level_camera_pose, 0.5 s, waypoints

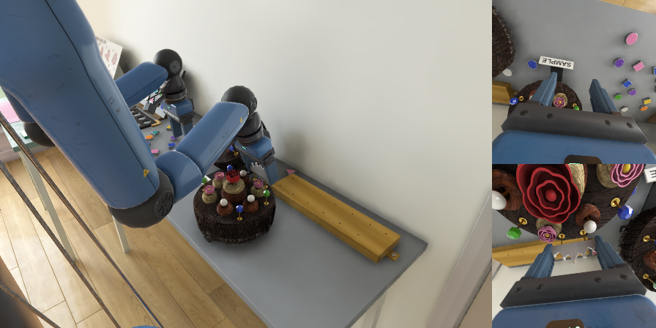R 32 494 727, 24 95 20, -64 0 77, 76. L -198 472 886, 5 100 5, -64 0 77, 63. Camera 620, -1 54 84, 100 2 0
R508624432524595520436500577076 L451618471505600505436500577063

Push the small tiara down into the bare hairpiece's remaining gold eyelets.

R508630432524595520436500577070 L450618471506600505436500577063
